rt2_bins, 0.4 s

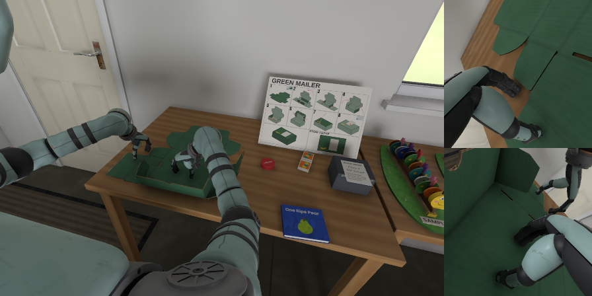R 588 9 775, 0 0 -100, 19 98 0, 52, tips 12 8 104, 18 73 105, 3 73 105. L 648 220 776, -9 12 -99, -98 16 11, 58, tips 13 -4 104, 16 -74 105, 3 -75 105. Base. Camera 42 -263 1323, 79 19 -58, 26 -97 3

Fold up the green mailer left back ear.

0 128 128 128 128 128 128 77 128 128 128 128 128 128 128 128 128 128 123 131 122 130 129 71 128 128 128 128 129 128 128 128 128 128 128 128
